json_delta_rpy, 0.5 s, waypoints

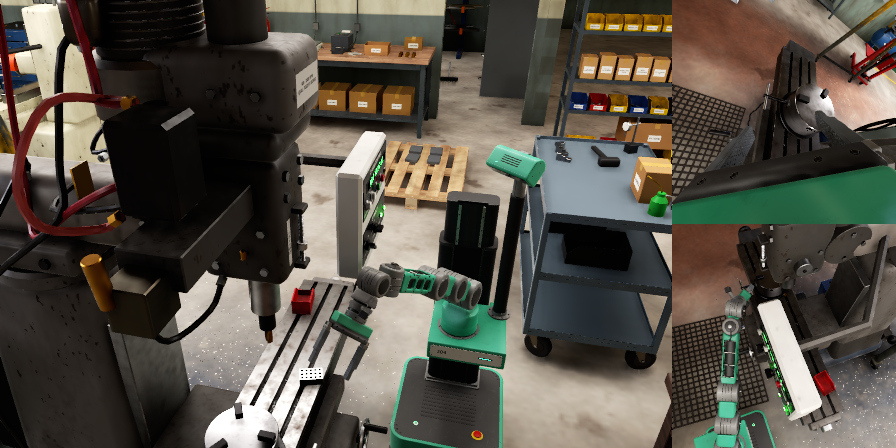R 758 -325 254, 64 -32 -70, 25 -77 58, 104. Camera 1827 -1 1321, -84 -24 -49, -26 96 -2

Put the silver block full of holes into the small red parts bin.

{"arm": {"position": {"x": -81.5, "y": -60.6, "z": -165.5}, "rotation": {"roll": 12.0, "pitch": 22.6, "yaw": -3.5}}}
